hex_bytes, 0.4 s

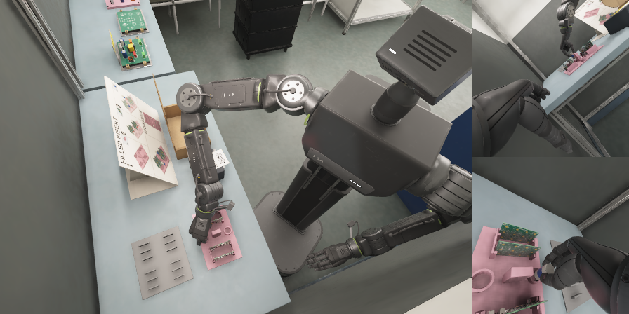R -51 918 210, 0 100 0, -28 0 -96, 11, tips 12 26 104, 20 49 106, 5 50 105, -9 35 47, -18 35 43. L 351 935 146, -45 88 -11, 84 47 28, 81, tips 13 10 103, 18 -89 104, 3 -90 105, -11 -90 102, -24 -88 86. Base. Camera 1839, 6 86 51, 100 -7 0

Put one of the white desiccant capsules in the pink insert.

8097F88587E9822800FFF800800800800800800800800800800800800800800800800800800800800800000800800800800800800800800800800800800800800800800800800
